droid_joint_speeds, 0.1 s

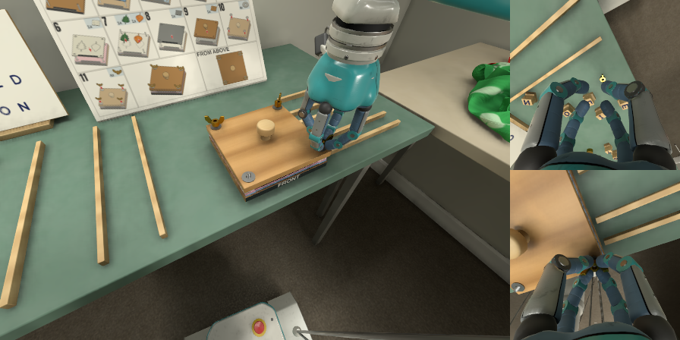R joints 37 46 -50 122 -122 100 38, 342 -212 859, 0 0 -100, -85 -52 0, 9, tips 0 -12 122, 11 0 123, 0 11 123, -12 0 123. L joints 75 90 -95 138 -101 65 -94, 295 342 930, 0 0 -100, -94 -35 0, 26, tips 0 20 123, 19 0 123, 0 -19 123, -19 0 123. Torso joints 487. Base. Head -20 50. Camera 149 -26 1076, 60 -22 -77, -34 -94 0

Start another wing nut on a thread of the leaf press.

[0.01, -0.01, 0.00, -0.03, 0.04, 0.00, 2.21, 1.00, 0.000, 0.000, 0.000, 0.000, 0.000, 0.000, 0.000, 0.000, 0.000, 0.000, 0.000, 0.000, 0.00, 0.01, 0.00, 0.00, 0.01, 0.00, -0.01, 0.79, 0.000, 0.000, 0.000, 0.000, 0.000, 0.000, 0.000, 0.000, 0.000, 0.000, 0.000, 0.000, -0.003, 0.000, 0.000, 0.00, 0.00, 0.00]
